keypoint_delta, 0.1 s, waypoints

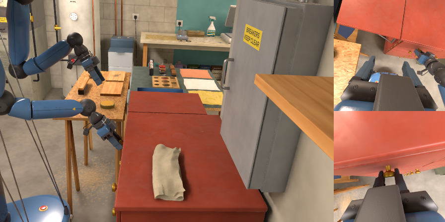R -169 692 1179, 61 79 4, 6 1 -100, 30. L -300 480 1428, 53 84 -9, 5 -14 -99, 78. Base. Camera 1530, 2 40 92, 100 -6 0

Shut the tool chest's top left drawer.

R497500501502501467498500526 L498500499500499501500499501 B501500500
